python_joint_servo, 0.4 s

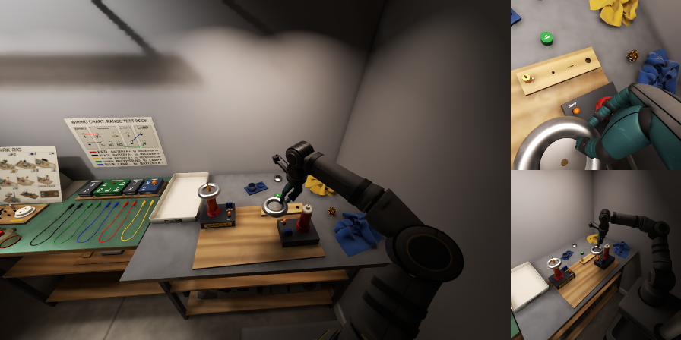R joints 61 51 101 91 -58 94 103, 475 19 1061, -13 50 -85, 38 -77 -51, 8, tips 14 24 104, 14 53 105, 5 37 53. Torso joints 521. Base. Head -3 34. Camera 28 153 1512, 82 -5 -56, -6 -100 0
arm.servo_j([1.068, 0.893, 1.756, 1.587, -1.007, 1.636, 1.793])
arm.gripper.move(0.008)
arm.move_thumb(0.014, 0.024, 0.104)
arm.move_index(0.014, 0.053, 0.105)
arm.move_middle(0.005, 0.037, 0.053)
torso.move(0.521)
base.move(0.000, 0.000, 0.000)
head.move(-0.059, 0.599)

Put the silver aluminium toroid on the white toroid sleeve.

arm.servo_j([1.189, 0.914, 1.760, 1.398, -1.040, 1.736, 1.587])
arm.gripper.move(0.000)
arm.move_thumb(0.016, 0.042, 0.098)
arm.move_index(0.016, 0.037, 0.099)
head.move(-0.061, 0.599)
